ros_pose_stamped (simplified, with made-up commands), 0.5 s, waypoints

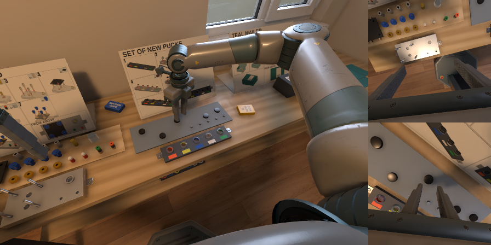R 592 -147 812, -1 0 -100, 57 -82 0, 38. L 388 296 1014, 0 0 -100, 0 -100 0, 128. Camera 129 -22 1320, 62 -19 -76, -29 -96 0
right_pose: {position: {x: 0.5919, y: -0.1475, z: 0.8121}, orientation: {x: -0.955, y: -0.297, z: 0.003, w: 0.001}}
right_gripper: {position: 0.0379}
left_pose: {position: {x: 0.3884, y: 0.2963, z: 1.0141}, orientation: {x: -1.000, y: 0.000, z: 0.001, w: 0.000}}
left_gripper: {position: 0.1280}

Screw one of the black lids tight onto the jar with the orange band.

right_pose: {position: {x: 0.6037, y: -0.1326, z: 0.7950}, orientation: {x: -0.950, y: -0.314, z: 0.000, w: 0.001}}
left_pose: {position: {x: 0.3884, y: 0.2962, z: 1.0143}, orientation: {x: -1.000, y: 0.000, z: 0.001, w: 0.000}}
